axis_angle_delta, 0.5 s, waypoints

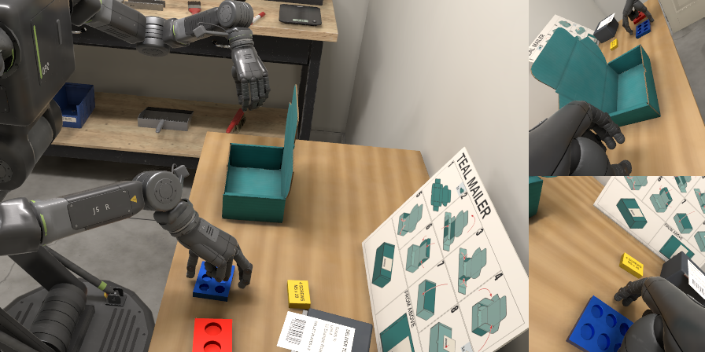R 464 -315 875, 1 1 -100, 100 -7 1, 85, tips 15 -1 125, 23 98 126, 6 99 126, -10 40 65, -22 39 59. L 471 202 981, 5 1 -100, -43 90 -2, 22, tips 15 -28 124, 21 -65 125, 4 -66 125, -13 -65 122, -28 -68 109. Base. Camera 536 -1087 1637, 0 83 -56, 100 5 8

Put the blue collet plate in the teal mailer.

right position: 0.0 0.1 -1.0; rotation: -0.06 -0.27 0.96 0.5; gripper: 8.9; thumb: 0.0 -0.4 -0.1; index: 0.0 0.0 0.0; middle: 0.0 0.0 0.0; ring: 0.0 0.0 0.1; little: 0.1 0.0 0.1
left position: 0.0 0.0 0.0; rotation: 0.15 -0.03 -0.99 0.7; gripper: 2.1; thumb: 0.0 -0.1 0.0; index: 0.0 0.0 0.0; middle: 0.0 -0.1 0.1; little: 0.0 0.0 0.0
base: 0.0 0.0 0.0
